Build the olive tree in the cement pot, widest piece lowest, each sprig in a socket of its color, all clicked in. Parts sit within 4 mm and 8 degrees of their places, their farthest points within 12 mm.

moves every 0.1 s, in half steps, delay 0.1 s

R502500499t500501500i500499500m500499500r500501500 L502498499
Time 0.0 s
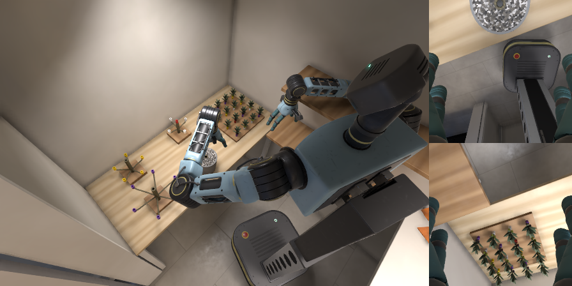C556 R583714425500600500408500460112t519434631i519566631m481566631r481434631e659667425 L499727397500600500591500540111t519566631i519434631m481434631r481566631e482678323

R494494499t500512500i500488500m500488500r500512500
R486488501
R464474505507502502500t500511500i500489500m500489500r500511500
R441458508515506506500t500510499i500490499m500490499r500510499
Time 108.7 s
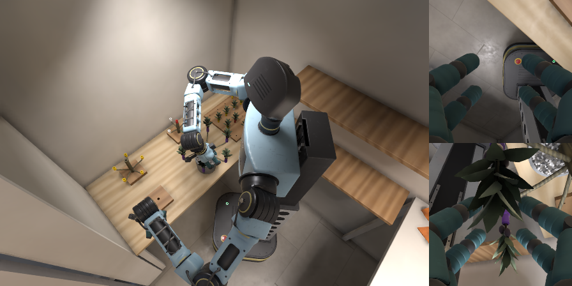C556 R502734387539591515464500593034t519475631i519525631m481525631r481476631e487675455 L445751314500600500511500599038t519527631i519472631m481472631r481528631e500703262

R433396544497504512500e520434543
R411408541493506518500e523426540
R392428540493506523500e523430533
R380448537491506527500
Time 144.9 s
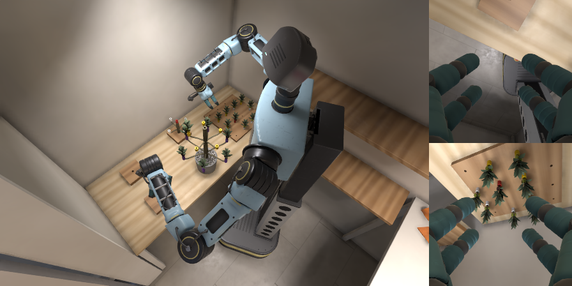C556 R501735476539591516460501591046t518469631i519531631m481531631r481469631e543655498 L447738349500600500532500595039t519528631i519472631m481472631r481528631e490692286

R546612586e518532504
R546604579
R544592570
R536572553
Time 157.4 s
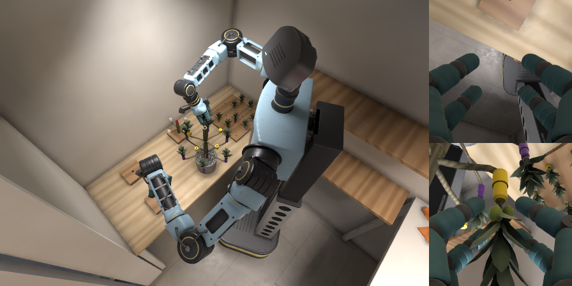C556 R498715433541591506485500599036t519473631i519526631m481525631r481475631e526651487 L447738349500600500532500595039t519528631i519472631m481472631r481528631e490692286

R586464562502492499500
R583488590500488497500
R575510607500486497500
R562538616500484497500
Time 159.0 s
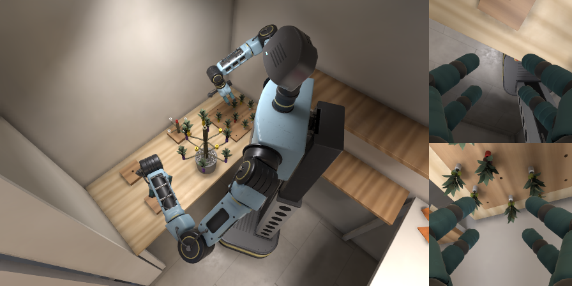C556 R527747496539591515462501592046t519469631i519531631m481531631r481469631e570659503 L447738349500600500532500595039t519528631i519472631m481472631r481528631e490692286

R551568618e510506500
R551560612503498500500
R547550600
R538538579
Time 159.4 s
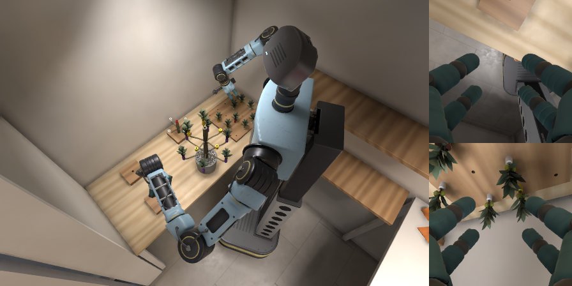C556 R533757512539591515461501592046t519469631i519531631m481531631r481469631e571660503 L447738349500600500532500595039t519528631i519472631m481472631r481528631e490692286

R528526556
R518514534
hold
hold
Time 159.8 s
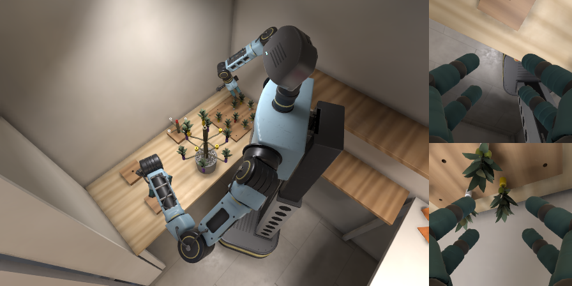C556 R538762523539591516461501592046t519469631i519531631m481531631r481469631e571661503 L447738349500600500532500595039t519528631i519472631m481472631r481528631e490692286

hold
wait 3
R500498497
R501498494
hold
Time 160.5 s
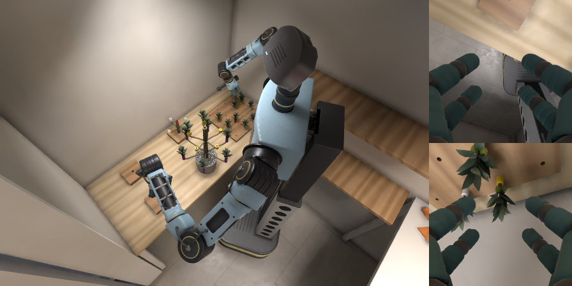C556 R538763524539591517461500592046t519469631i519531631m481531631r481469631e571661503 L447738349500600500532500595039t519528631i519472631m481472631r481528631e490692286

hold
hold
R512504503
R522512508
R535522513
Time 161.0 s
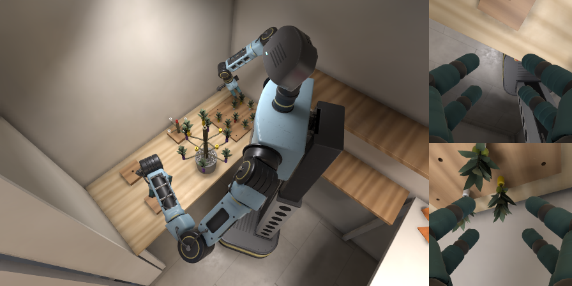C556 R538763524539591517461500592046t519469631i519531631m481531631r481469631e572661503 L447738349500600500532500595039t519528631i519472631m481472631r481528631e490692286

R545532516
R545540516
R542546515
R531552511
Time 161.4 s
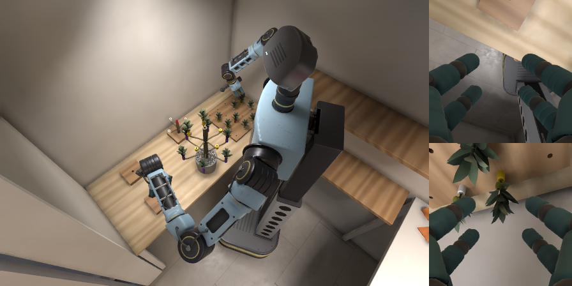C556 R545768527539590517461500592046t519469631i519531631m481531631r481469631e573662503 L447738349500600500532500595039t519528631i519472631m481472631r481528631e490692286

R523558507
R514562502
R508564501
R512562503
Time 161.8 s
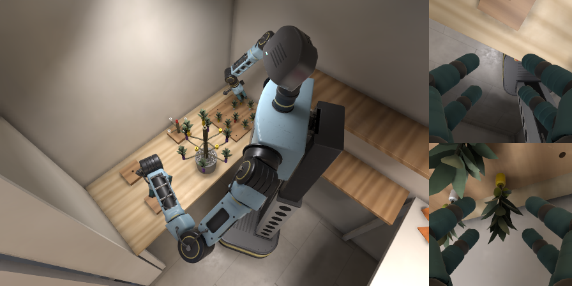C556 R548776528539590516461500592046t519469631i519531631m481531631r481469631e569665502 L447738349500600500532500595039t519528631i519472631m481472631r481528631e490692286

R519560505
R522548506
R522534506t500505500i500495500m500495500r500505500
R516520505
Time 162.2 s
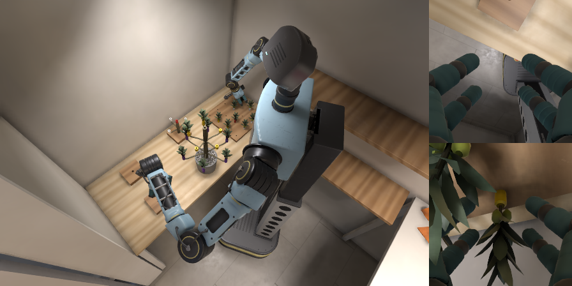C556 R551787529539590516461500592046t519469631i519531631m481531631r481469631e564672500 L447738349500600500532500595039t519528631i519472631m481472631r481528631e490692286

R511512501t500505500m500495500
Rt500505500i500495500m500495500r500505500
Rt500505500i500495500m500495500r500505500
Rt500505500i500495500m500495500r500505500
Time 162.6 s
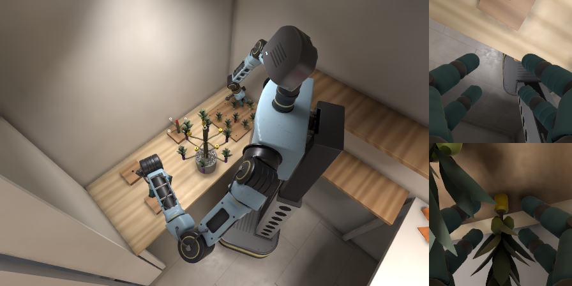C556 R552789530539590517461500592036t519475631i519526631m481526631r481474631e564673500 L447738349500600500532500595039t519528631i519472631m481472631r481528631e490692286

Rt500505500i500495500m500495500r500505500
Rt500505500i500495500m500495500r500505500
Rt500505500i500495500m500495500r500505500
Rt500505500i500495500m500495500r500504500
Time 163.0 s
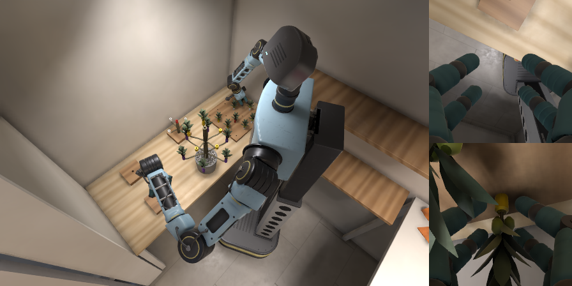C556 R552789530539591517461500592023t519481631i519520631m481520631r481480631e564673500 L447738349500600500532500595039t519528631i519472631m481472631r481528631e490692286

Rt500505500i500495500m500495500r500504500
Rt500505500i500495500m500495500r500504500
Rt500505500i500495500m500495500r500504500
Rt500504500i500495500m500495500r500504500
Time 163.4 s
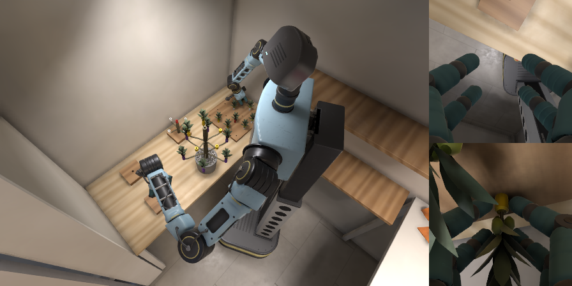C556 R552789530539591517461500592013t519486631i519515631m481515631r481484631e564673500 L447738349500600500532500595039t519528631i519472631m481472631r481528631e490692286

Rt500501500i500501500r500504500
Rt500504499i500494498m500496499r500504499
Rt500510495i500485493m500487494r500512494
Rt500516492i500476488m500480489r500520489
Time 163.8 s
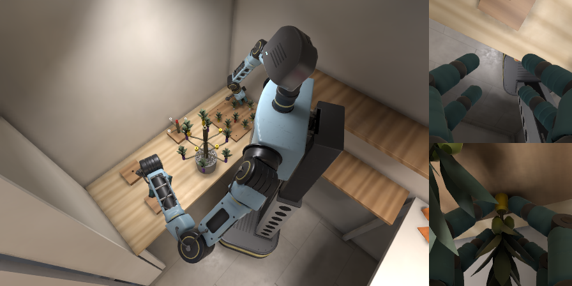C556 R552789530539591517461500592009t519488631i519514631m481510631r481489630e564673500 L447738349500600500532500595039t519528631i519472631m481472631r481528631e490692286

Rt500514493i500478489m500483490r500516491
R502496499t500507497i500488495m500495497r500505498
R502484499t500507497i500486494m500494497r500506497
R502468499t500506498i500489496m500496498r500504499
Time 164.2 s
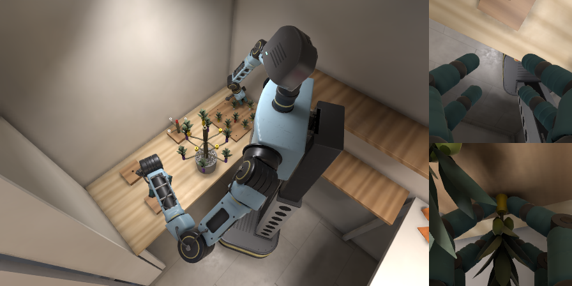C556 R552789530539591517461500592006t519490630i519512631m481505628r481494628e564673500 L447738349500600500532500595039t519528631i519472631m481472631r481528631e490692286

R500442497
R496422498
R480402487t500507497i500488495m500494497r500506497
R462390477t500509496i500485494m500492496r500508496
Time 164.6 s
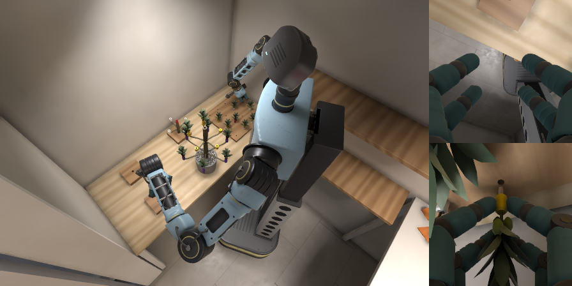C556 R552782530539591517461500592006t519490631i519512631m481505628r481493629e569668502 L447738349500600500532500595039t519528631i519472631m481472631r481528631e490692286

R442384464t500511495i500483492m500490495r500511495
R429384457t500512494i500481490m500487493r500513493
R421386450t500513494i500479489m500485492r500515492
R419388444t500515493i500476487m500483490r500516491
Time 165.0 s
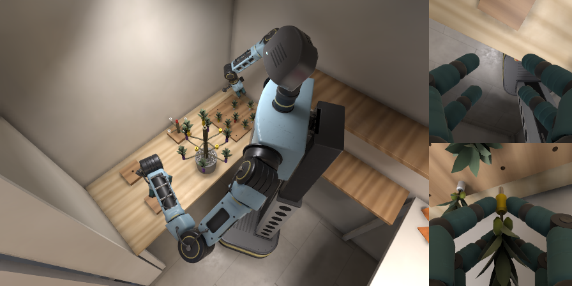C556 R543763524539591517461500592005t519490630i519512630m481505628r481494628e577660503 L447738349500600500532500595039t519528631i519472631m481472631r481528631e490692286

R417390438
R417392435t500514493
R416394431
R418396427
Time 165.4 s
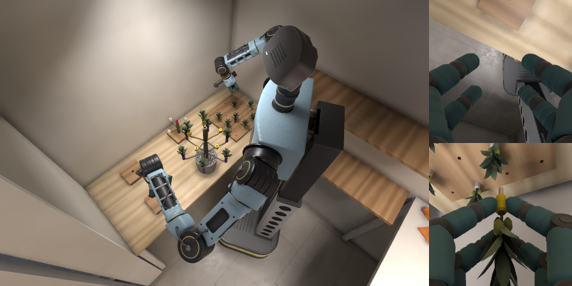C556 R531748516539591517461500592004t519491630i519511630m481505628r481494628e576658503 L447738349500600500532500595039t519528631i519472631m481472631r481528631e490692286

R417396422e445478504
R420398420499502498500
R422400416
R424402412
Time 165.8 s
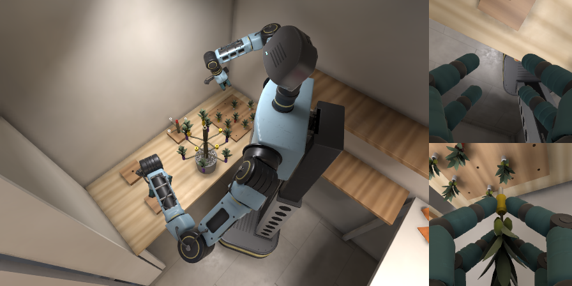C556 R518732504538591517461500592004t519491630i519511630m481505628r481494628e569656503 L447738349500600500532500595039t519528631i519472631m481472631r481528631e490692286

R428404407500502500500
R430406403500504500500
R433410400
R435414396e410468476
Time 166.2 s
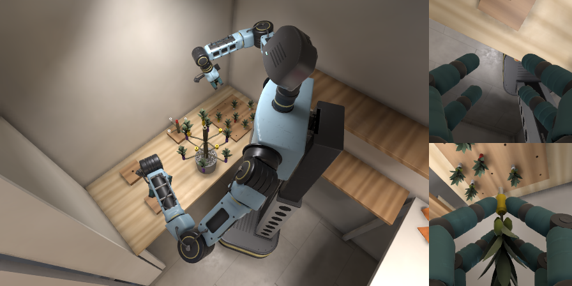C556 R505715488539591516462499593004t519491630i519511630m481505628r481494628e555652502 L447738349500600500532500595039t519528631i519472631m481472631r481528631e490692286

R438416391499502498500e406450467
R442420386499504498500e407434458
R448424381e411416447
R453430377e417412438
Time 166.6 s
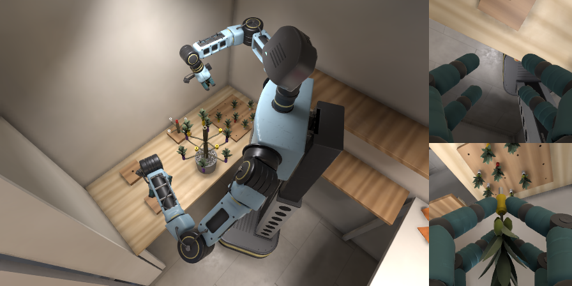C556 R496703473539591516463500593004t519491630i519511630m481505628r481494628e544646498 L447738349500600500532500595039t519528631i519472631m481472631r481528631e490692286

R459436372498504501500e420424433
R464442369e423444430
R472454362498504501500e424464428
R478466357e426476423
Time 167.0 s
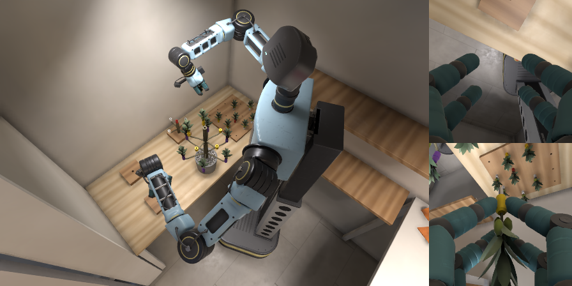C556 R489692453539591515465500594004t519491630i519511630m481505628r481494628e531633487 L447738349500600500532500595039t519528631i519472631m481472631r481528631e490692286

R483480354500504500500e428484419
R489492352e430492415
R496512351498504501500e434502415
R501530355e438512414
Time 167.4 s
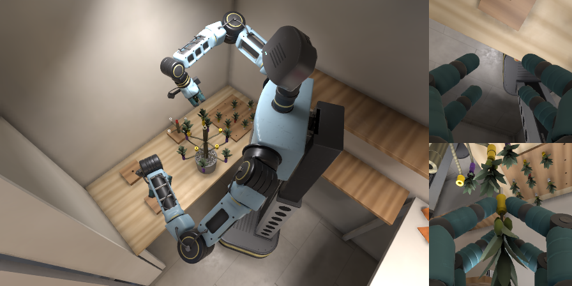C556 R486688431540590516466499594004t519491630i519511630m481505628r481494628e520630475 L447738349500600500532500595039t519528631i519472631m481472631r481528631e490692286

R505552362e441526414
R505568372497504500500e446534413
R503580389e453540420
R500584409
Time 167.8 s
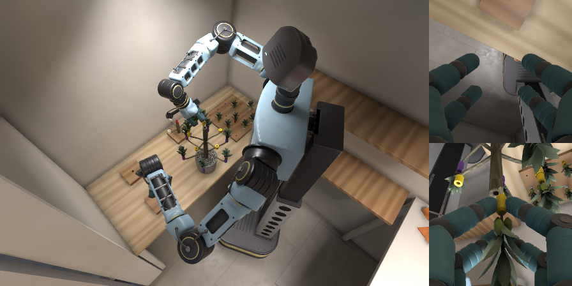C556 R487694408540590515467499594004t519491630i519511630m481505628r481494628e510632461 L447738349500600500532500595039t519528631i519472631m481472631r481528631e490692286

R498574436
R498558458
R498536478
hold
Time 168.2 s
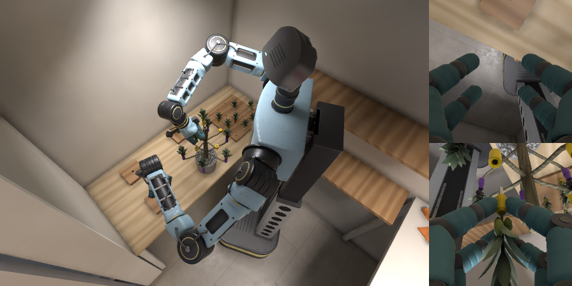C556 R486706396541590514468499595004t519491630i519511630m481505628r481494628e505639451 L447738349500600500532500595039t519528631i519472631m481472631r481528631e490692286

Rt500508497i500483492m500490495r500509495
Rt500504499i500490496m500496499r500503499
hold
Rt500505498m500496498
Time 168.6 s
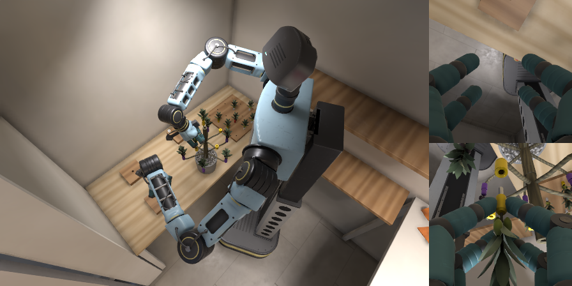C556 R486708395541590514468500595005t519490631i519511630m481505629r481493628e505640449 L447738349500600500532500595039t519528631i519472631m481472631r481528631e490692286

Rr500504498
hold
R505498504
R505500506
hold
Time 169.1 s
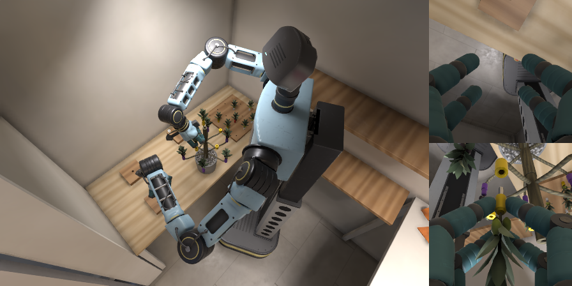C556 R486708395540590514468500595006t519489631i519511630m481505629r481493629e505640450 L447738349500600500532500595039t519528631i519472631m481472631r481528631e490692286

hold
hold
R503498500
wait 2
R503512500
R502524499
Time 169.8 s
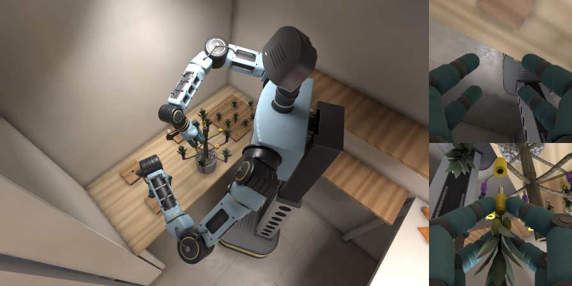C556 R486709395540590514468500595006t519489631i519511630m481505629r481493629e505640450 L447738349500600500532500595039t519528631i519472631m481472631r481528631e490692286

R502532499
R502532499
R503528500
R503526500
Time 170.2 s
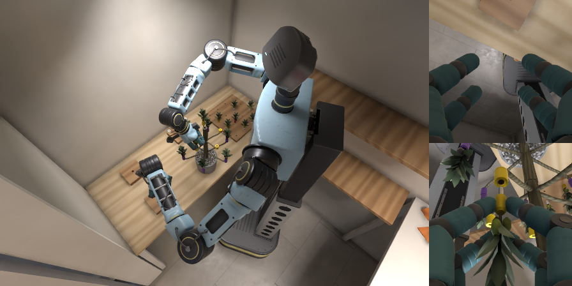C556 R486714395541590514468500595006t519489631i519511630m481505629r481493629e504643449 L447738349500600500532500595039t519528631i519472631m481472631r481528631e490692286

R504524502
R501522502
R501522502
R503520500
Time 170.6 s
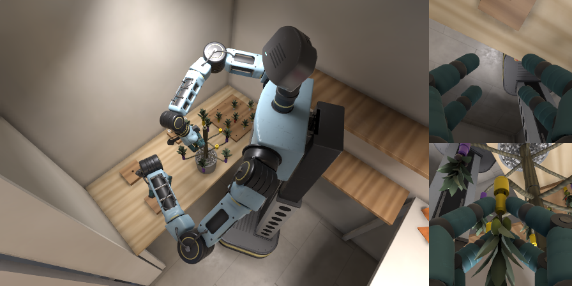C556 R486718395541590514468500595006t519489631i519512631m481505629r481493629e504645449 L447738349500600500532500595039t519528631i519472631m481472631r481528631e490692286

hold
R504508502t500508497i500487494m500493497r500507497
R504500502t500509496i500483492m500491495r500509495
R504492502t500511496i500481491m500488494r500512494
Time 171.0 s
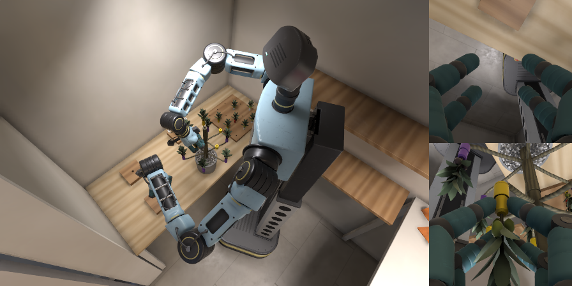C556 R486718395540591513468500595007t518490630i519512630m481505628r481493628e504645449 L447738349500600500532500595039t519528631i519472631m481472631r481528631e490692286

R504492502500500500500t500512495i500479490m500486493r500514493
R504492502t500514494i500476488m500484491r500516492
Rt500510496i500482492m500490495r500510495
Rt500512495i500480491m500488493r500512494
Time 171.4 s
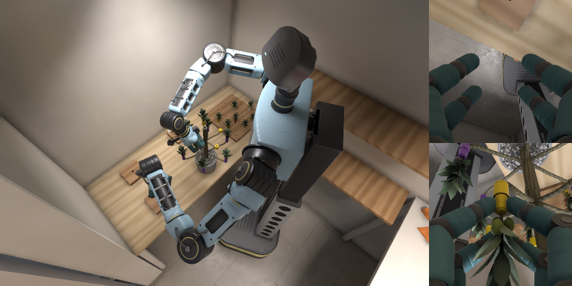C556 R486718395540591513468500595007t519489631i519512631m481505628r481494628e504645449 L447738349500600500532500595039t519528631i519472631m481472631r481528631e490692286

Rt500514494i500478489m500485492r500514493
Rt500515493i500475487m500483490r500516491
Rt500512495i500481491m500487493r500512494
R503498500t500504499i500493498m500496498r500504498
R503500500t500499500i500501500m500501500r500499500
Rt500497500i500503500m500503500r500497500
Rt500495499i500505499m500505500r500495500
R504500502t500492499i500507499m500510501r500492501
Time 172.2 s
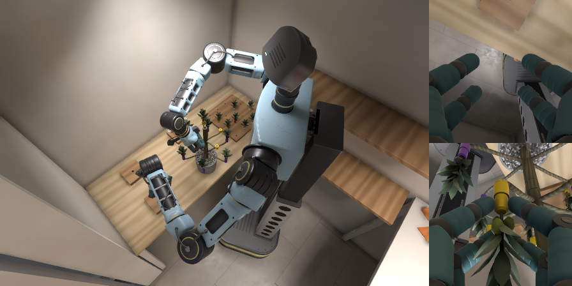C556 R486718395540591513468500595012t519487631i519515631m481507629r481492628e504645449 L447738349500600500532500595039t519528631i519472631m481472631r481528631e490692286

R505500504t500494500i500507500m500510502r500491502
R515492506i500503500m500509502r500492502
R527482509t500494501i500505501m500511502r500489502e507480515
R543470513t500488500i500511500m500515501r500485501
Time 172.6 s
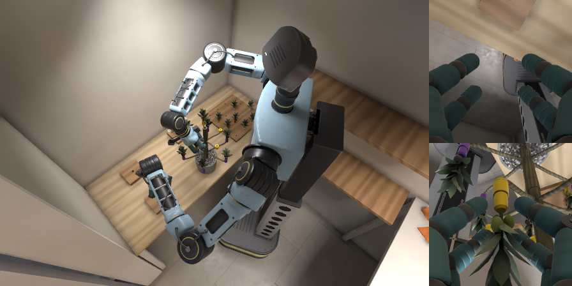C556 R487717395540591513468500595025t519480631i519521631m481518631r481482630e504644450 L447738349500600500532500595039t519528631i519472631m481472631r481528631e490692286

R552462515t500489500
R551448514i500508500
R546438510
R547428519
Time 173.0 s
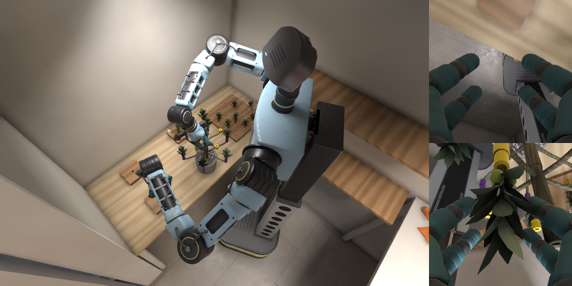C556 R495710397540591513468500595046t519469631i519531631m481530631r481470631e507638455 L447738349500600500532500595039t519528631i519472631m481472631r481528631e490692286

R551422536
R557434570
R557452600
R553474624e574482605
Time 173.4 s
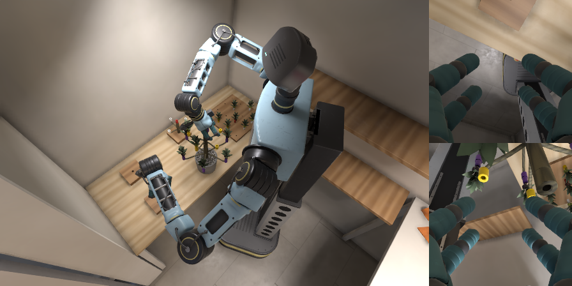C556 R501700404539591513468500595046t519469631i519531631m481531631r481469631e511633462 L447738349500600500532500595039t519528631i519472631m481472631r481528631e490692286

R548490637e585492606
R543504641e591502601
R539514642
R534522643
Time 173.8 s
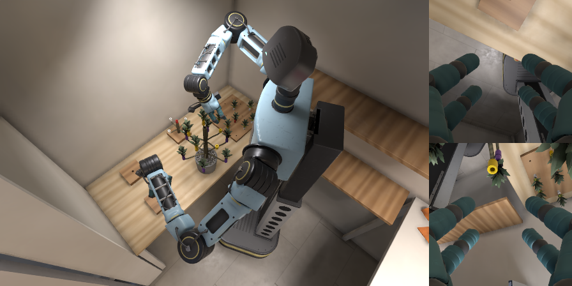C556 R508699425539591513469500595046t519469631i519531631m481531631r481469631e523631480 L447738349500600500532500595039t519528631i519472631m481472631r481528631e490692286

R530530641
R525540640
R521552635
R514572626502498499500
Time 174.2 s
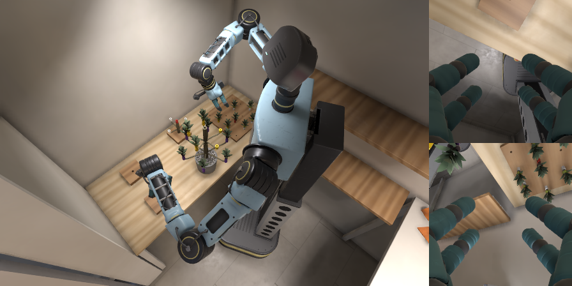C556 R512704450540591512469501595046t519469631i519531631m481531631r481469631e543638496 L447738349500600500532500595039t519528631i519472631m481472631r481528631e490692286

R509592609502494499500e547538525
R503612586503490500500
R501628563503484500500
R502638542503482500500
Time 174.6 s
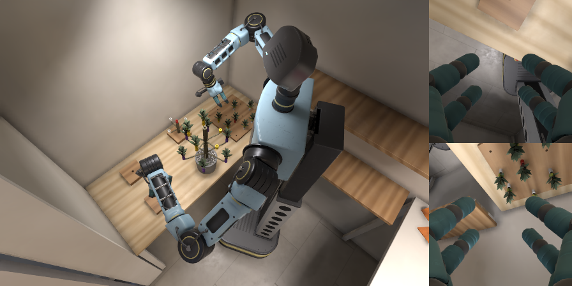C556 R512720465540591514465501594046t519469631i519531631m481531631r481469631e548644499 L447738349500600500532500595039t519528631i519472631m481472631r481528631e490692286

R504644528501480502500e475564497
R507646519501480502500
R511646514501480502500
R512634509501482502500e475570487
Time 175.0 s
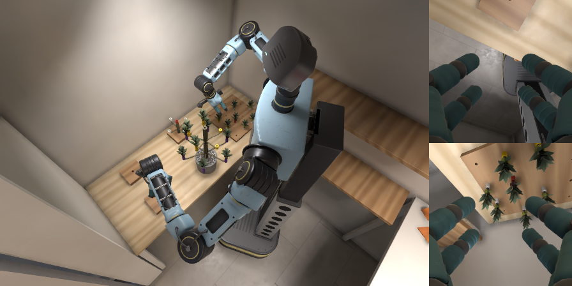C556 R512743469539590518456501590046t519469631i519531631m481531631r481469631e543654498 L447738349500600500532500595039t519528631i519472631m481472631r481528631e490692286

R512618506500484503500e483564488
R511594504500488503500e485554487
R510572503500490503500e489542489
R506546501e491524492
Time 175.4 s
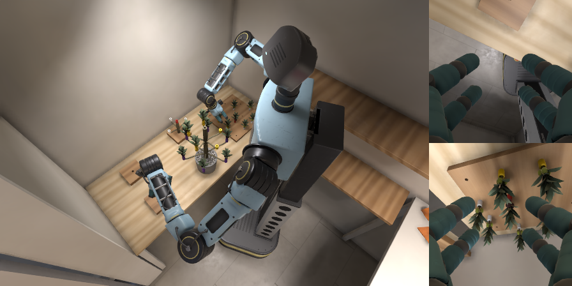C556 R513758470537590521450501587046t519469631i519531631m481531631r481469631e541661496 L447738349500600500532500595039t519528631i519472631m481472631r481528631e490692286

hold
hold
hold
R503500500
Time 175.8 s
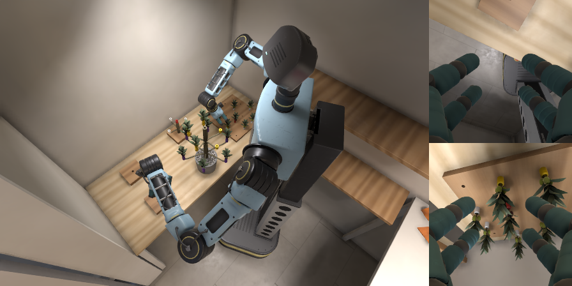C556 R514763470536591522448500586046t519469631i519531631m481531631r481469631e540664495 L447738349500600500532500595039t519528631i519472631m481472631r481528631e490691286

hold
R504500502
R512506506
R521512511
R533522517e525512509
R542530521e536522510
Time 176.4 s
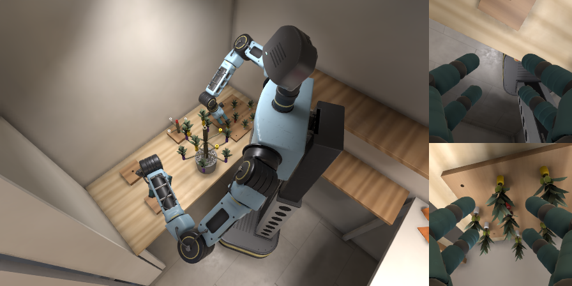C556 R515764471536591522448500586046t519469631i519531631m481531631r481469631e542665496 L447738349500600500532500595039t519528631i519472631m481472631r481528631e490692286

R544540524
R543546523
R532554518
R521560511
